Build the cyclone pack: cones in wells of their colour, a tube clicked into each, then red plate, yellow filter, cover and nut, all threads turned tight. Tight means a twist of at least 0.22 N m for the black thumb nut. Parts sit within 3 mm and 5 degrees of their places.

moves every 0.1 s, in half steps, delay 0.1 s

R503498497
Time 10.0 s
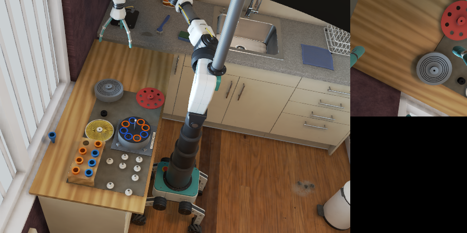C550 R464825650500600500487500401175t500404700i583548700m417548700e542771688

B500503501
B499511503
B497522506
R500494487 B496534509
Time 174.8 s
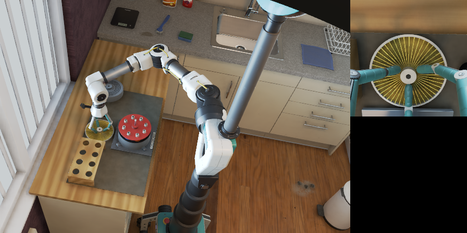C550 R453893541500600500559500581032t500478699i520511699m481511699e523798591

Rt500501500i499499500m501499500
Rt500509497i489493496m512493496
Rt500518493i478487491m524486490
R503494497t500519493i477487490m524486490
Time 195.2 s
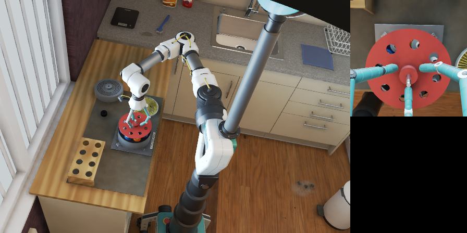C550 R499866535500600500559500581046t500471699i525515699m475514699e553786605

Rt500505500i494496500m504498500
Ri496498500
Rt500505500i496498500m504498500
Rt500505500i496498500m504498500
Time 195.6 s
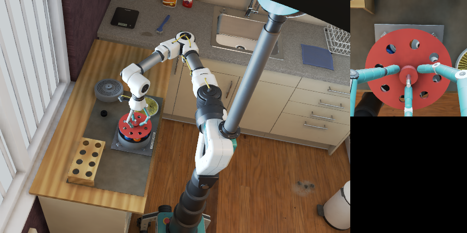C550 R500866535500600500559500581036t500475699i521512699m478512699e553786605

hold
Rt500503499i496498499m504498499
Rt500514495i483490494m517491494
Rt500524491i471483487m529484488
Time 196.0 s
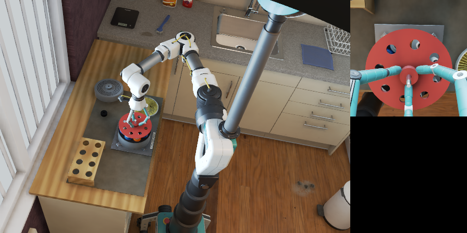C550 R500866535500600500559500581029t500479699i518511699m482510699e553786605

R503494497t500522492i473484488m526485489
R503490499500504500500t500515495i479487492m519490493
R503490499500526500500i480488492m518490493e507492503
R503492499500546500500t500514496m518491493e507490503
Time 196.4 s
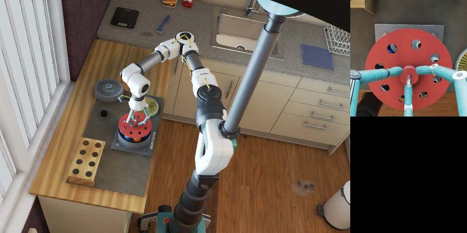C550 R500865535500600500560500580026t500481698i517511699m483509698e553786605

R501494498500544500500
R501496498500530500500t500518494i477485490m522489491
Rt500520493i474484488m525487489
R503496497t500515495i480487492m519491493
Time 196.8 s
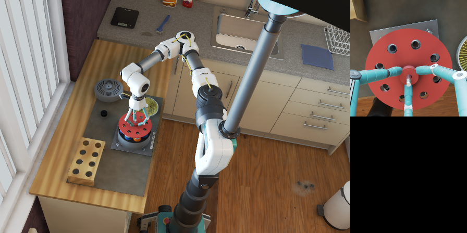C550 R499865535500600500575500567026t500481698i517510699m483509698e552785605

hold
Ri479487492m520491493
Rt500516495i478486491m520490492
R503498497500496500500
R503500497500494500500
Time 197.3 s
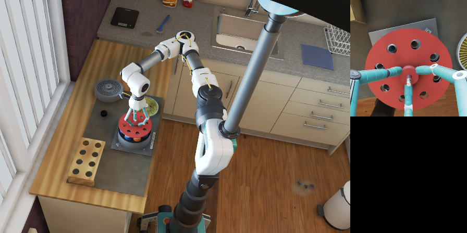C550 R499865535500600500576500566026t500481698i518510699m483509698e552785605

R503506497
R503514497
R503520497
R503524497
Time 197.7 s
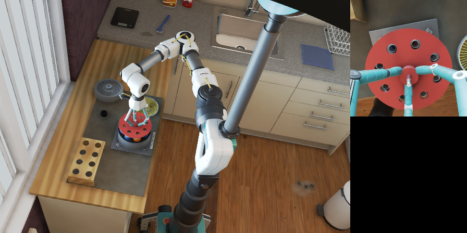C550 R500866535500600500574500567026t500481698i518510699m483509698e552786605

R501522496
R503518497
hold
R503504499
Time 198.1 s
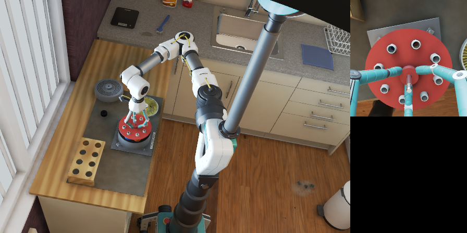C550 R500870535500600500574500567026t500481698i518510699m483509698e552786605

Rt500518494i475485489m523489491
Rt500521493i472483487m527487489
Rt500523492i469481485m530486487
hold
Rm529486487
Ri470481486
hold
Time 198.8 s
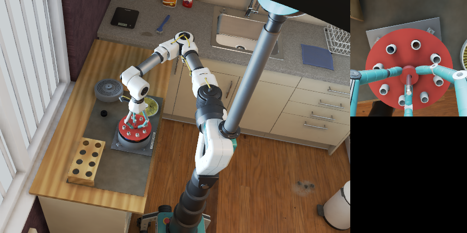C550 R500870535500600500574500567029t500479698i519511699m482510699e552786605

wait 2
Rt500511497i484490494m515493495
Rt500499500i500500501m500500501
Ri501500500m499500500
Rt500499500i501501500m499501500
R501500498t500499499i501501499m499501499
Rt500498500i502501500m498501500
Rt500493500i505503500m494504500
Rt500493501m494504501
Rt500495501
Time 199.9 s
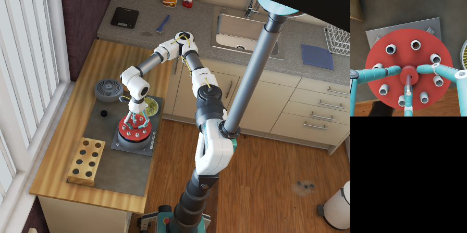C550 R499871535500600500574500567039t500474698i523513699m478512699e552786605

hold
R503486497i501501501
R503468497
R503438497m499500500
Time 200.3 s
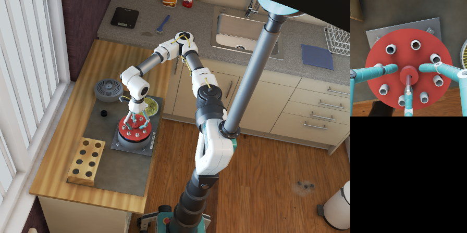C550 R499869535500600500574500567045t500471699i526515700m475514699e552786605

R503406497
R501410520t500502500i497498499m502499500
R497446559t500510498i487492496m513493497
R495494599t500502500i496498499m503498500
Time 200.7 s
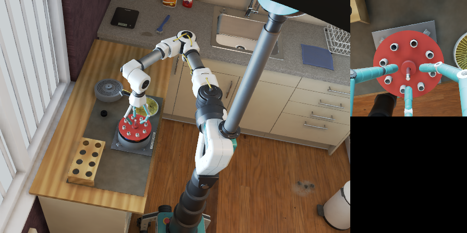C550 R499858537500600500574500568038t500474699i522512699m478512699e555784606

R497534623i502501501m498501501
R506558632
R519570631t500498501
R535572628
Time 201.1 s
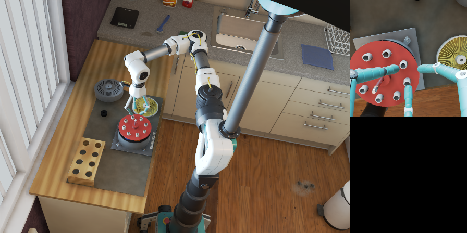C550 R499864556500600499574500567040t500473699i523513699m477513700e570784608

R549572625e615496500
R556570619e610496496
R557568615e601496493
R551562604e580494491
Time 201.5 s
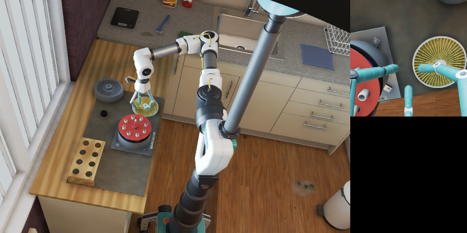C550 R506875575500600499574500568041t500472700i523513699m477513700e586783608

R540554592e560494493
R530544575
R520532556
R514520537
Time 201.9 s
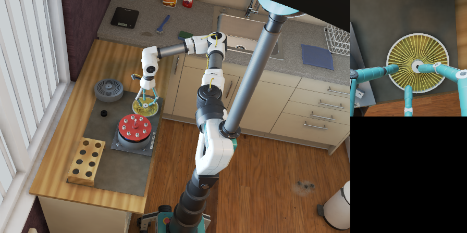C550 R512883588500600499574500567041t500472700i523513699m477513700e594782607

hold
hold
hold
hold
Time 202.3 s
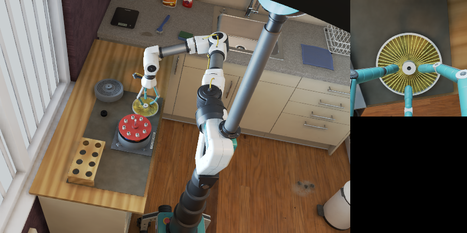C550 R513885591500600500574500567041t500472700i523513699m477513700e595782607

hold
hold
R499496497
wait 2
R496512499
R496528499
R496540499
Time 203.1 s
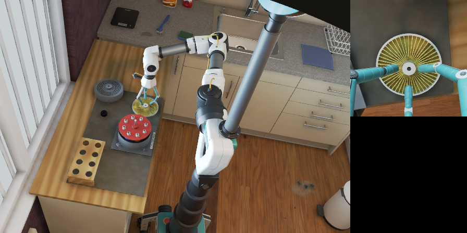C550 R512885591500600500574500567041t500472700i523513699m477513700e594782607

R498542499
R501534498
R501526498
hold
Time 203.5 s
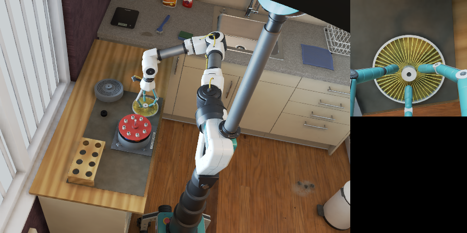C550 R511891591500600500574500567041t500472700i523513699m477513700e591782607

hold
hold
Rt500504500i498499500m503499500
R501498496t500506500i496498500m505498500
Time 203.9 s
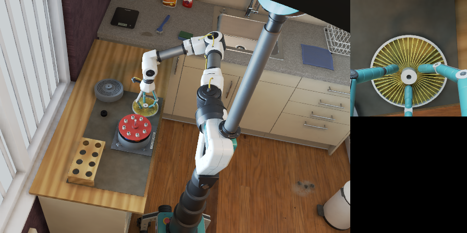C550 R511893591500600500574500567040t500473700i523513699m477513700e591782607

Rt500506500m505497500
Rt500506500i496498500m504497500
Ri496498500m504498500
Rt500504499i496497499m505497499
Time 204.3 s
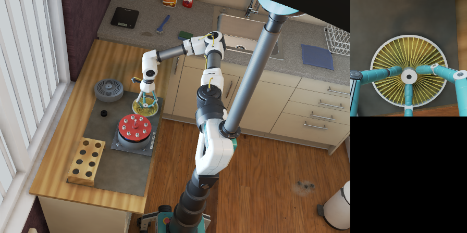C550 R511893591500600500574500567027t500481700i518511699m482510700e590782607

R501494498t500511496i488493496m513492495
R500478494i487493495m514491495
R499458487t500509497i489494496m512493496
R497428469i488493496m512493496e516500497
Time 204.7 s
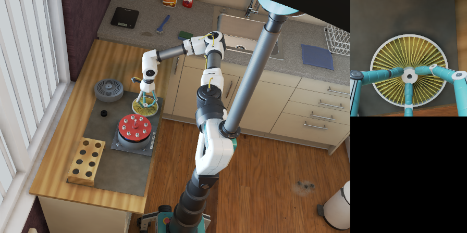C550 R511891590500600500574500567023t500483699i516510699m484509699e591782607

R494404453m513492495e516502497
R490384436t500509497i487492495e513506499
R489374427t500510497i486492495m514492495e503502499
R487370420t500512496i484490494m517491494e489500502
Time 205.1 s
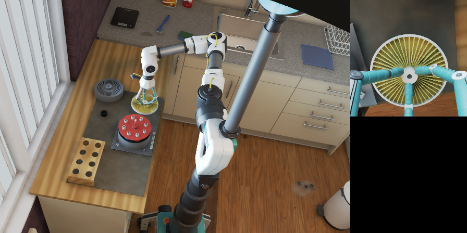C550 R510876583500600500574501567023t500483699i516510699m484509699e593782607

R485372415t500514495i481489492m519489492e473502505
R482378406i480488492m520489492
R480390394m520488492
R476408380t500515495i478487491m522488491
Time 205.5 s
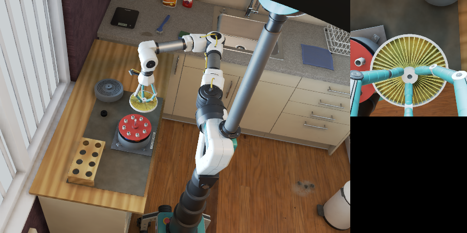C550 R507858570500600500574500567022t500484698i516510699m484509699e587783608

R476426369t500516495i477487491m523487491
R474450364
R476468365
R479486379t500515495i479487491m522488491
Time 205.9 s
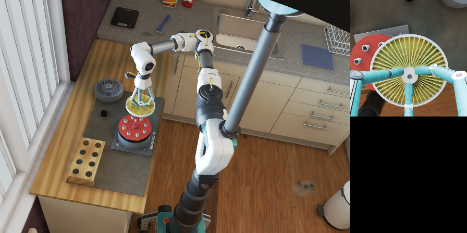C550 R503849550500600500574500567022t500484698i516510699m485509699e569783608

R481498397
R487502420t500514496m521489492
R491504443t500509498i485492495m515493495
R498502465
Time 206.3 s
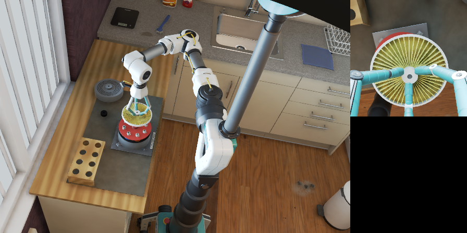C550 R500849537500600500574500567023t500484699i517509699m485509699e554783606

Rt500509497m514493495
Ri486493495
Rt500508497m513494495
hold
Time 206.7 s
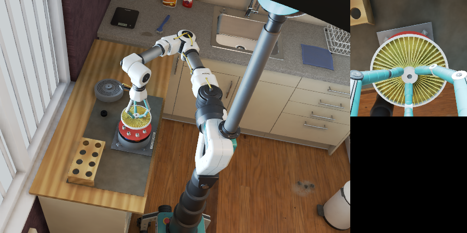C550 R499849535500600500574500567023t500483699i517510699m484509699e552783605

Rt500509498i485492495m514493495
Rt500511497i483491494m516492494
Rt500512496i482490493m518491493
Rm517491494
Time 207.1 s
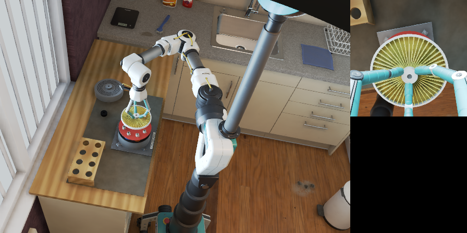C550 R499849535500600500574500567023t500483699i516510699m484509699e552784605

R503498497t500510497i484491494m516492494
hold
hold
R501506496
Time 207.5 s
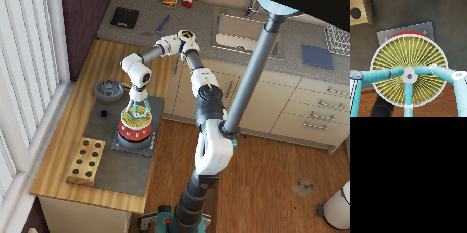C550 R500849535500600500574500567023t500484699i517510699m484509699e552784605

R499514497
R499520497
R501522498
R501524496
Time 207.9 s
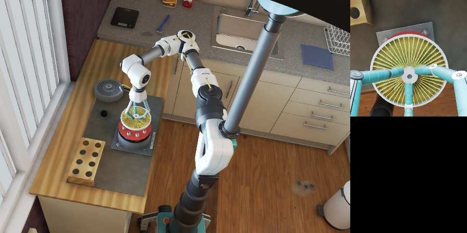C550 R499852535500600500574500567023t500484699i517510699m484509699e552784605

R503524497
hold
hold
hold
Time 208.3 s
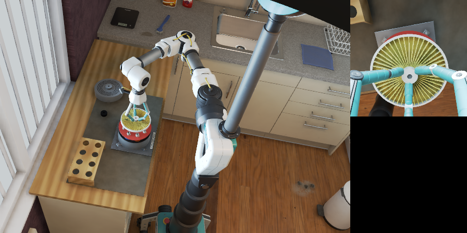C550 R499855535500600500574500567023t500484699i517510699m484509699e552785605

R503500497
hold
hold
R501514498
R501528498
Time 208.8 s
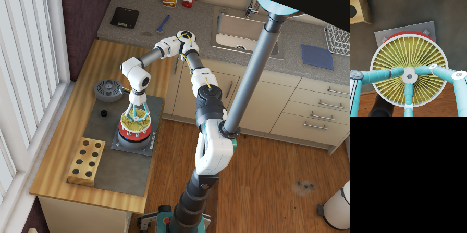C550 R499856535500600500574500567023t500484699i517510699m484509699e552785605

R501542498
R503544497
R503538497
R503528497
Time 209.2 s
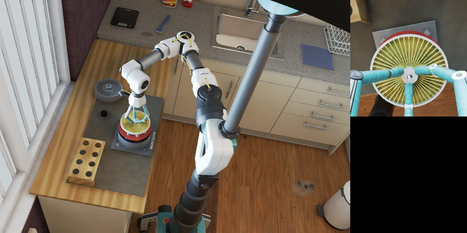C550 R499862535500600500574500567023t500484699i517510699m484509699e552786605

R503518497
hold
hold
Rt501509498i483492494m516493495
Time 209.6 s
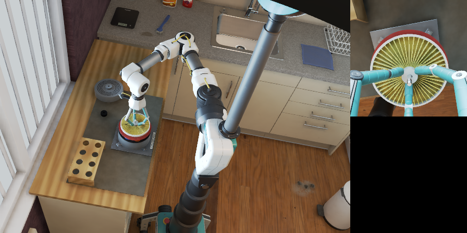C550 R499865535500600500574500567023t500484699i517510699m484509699e552786605

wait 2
Rt500505498i491496497m508496497
Rt500500499i500500501m501500500
Rt500499500i501500500m499500500
Rt500499500i501501500m499501500
Rt500498500i502501500m498501500
Rt500497500i502502500m498502500
Rt500493500i507504500m494504500
Rt500493500i508505500m492504500
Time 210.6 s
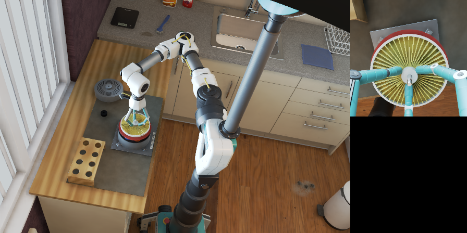C550 R499865535500600500574500567032t500478699i520512699m481512699e552786605

Rt500495501i508504501m492504501
Ri505503501
R501488498m496502501
R501468498t500501500i500500501m500499500
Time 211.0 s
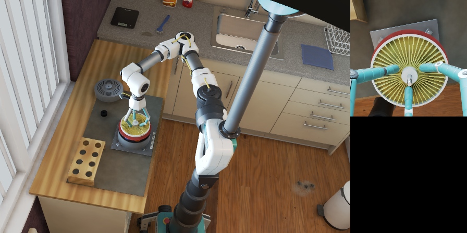C550 R499865535500600500574500567046t500473700i527516699m474515700e552786605

R495448507t500507498i490494498m510494498
R489432524t500513496i482490495m518490495
R474444552t500509497i486492496m514493496
R458472585498500499500t500498500i499500500m500501500
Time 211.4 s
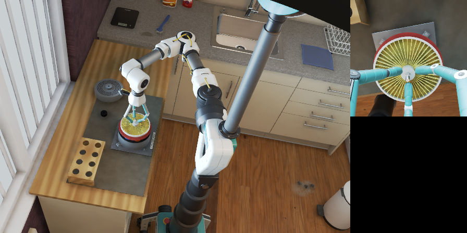C550 R498857538500600500574500568016t500484696i512507696m488507696e554785606

R442502611496500499500t500487503i512507503m487507503
R434524627t500485503i515508504m485509504
R431534632496500499500
R431540634496500499500
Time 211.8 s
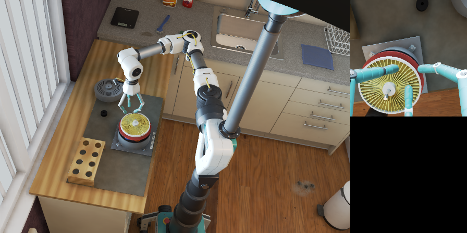C550 R488858555501600497574501568047t500469699i526515700m474515699e560784607

R431540634
R431542634498500499500m499500500
R431542632498500499500
R431542632498500499500
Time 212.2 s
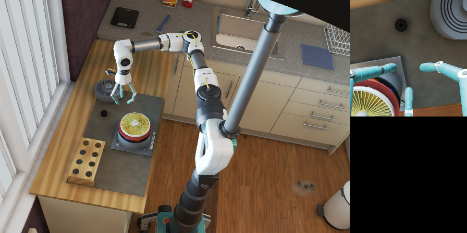C550 R477865575503600495574501568050t500468699i527515700m473516700e560785607

R431542632496500499500e460508494
R432542631e448510489
R433542629498500499500e440510484
R434540625498500499500
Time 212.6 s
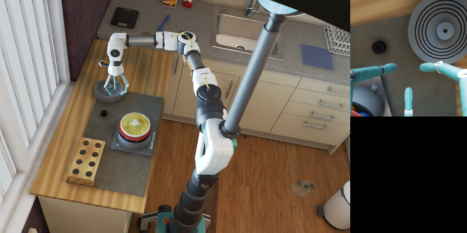C550 R467872595504600492574502568050t500468699i527515700m473516700e553787605

R442536615
R450532599
R462526578500500500500
R472518558
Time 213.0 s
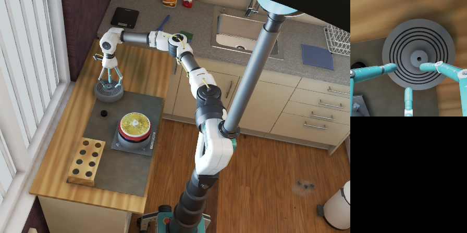C550 R459878612505599491574502567050t500468699i527515700m473516700e542789602

R482510536
R491504518
hold
hold
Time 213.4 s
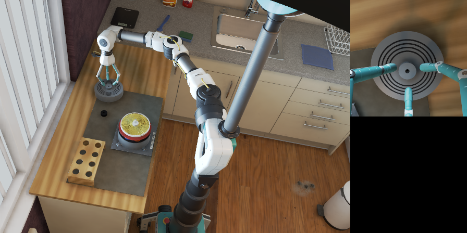C550 R456879616505599491574502567050t500468699i527515700m473516700e539791600

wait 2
R503514491
R505532487
R506540485
R505538487
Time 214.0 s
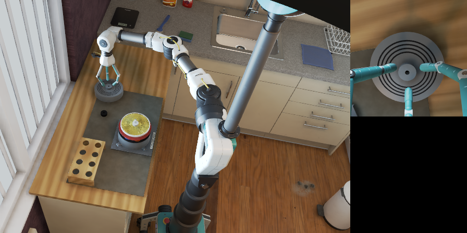C550 R456882616505599491574502568050t500468699i527515700m473516700e538792600

R505524491499500502500
hold
hold
Rt500503500i497498500m503498500
